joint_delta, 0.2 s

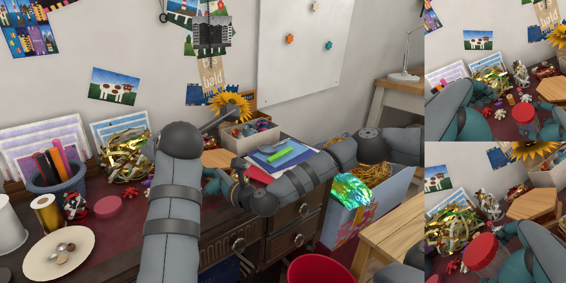R joints 77 -17 -114 56 5 -59 -173, 581 219 46, 58 74 -33, 79 -62 0, 57, tips 15 10 124, 24 82 126, 6 82 125, -10 42 56, -22 42 51. L joints 43 66 -19 113 -119 67 -138, 512 270 177, 32 -26 -91, -95 -11 -30, 77, tips 15 -1 125, 21 -92 125, 4 -93 126, -13 -93 121, -28 -94 107. Torso joints 583. Camera 69 434 482, 77 -43 -48, -51 -86 -5

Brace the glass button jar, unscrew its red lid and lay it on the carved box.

R499499500499501501500485t503545487i498475495m500477494r500500500l500500500 L579494427482502520494499i500500500m501500500r500500500l500500500
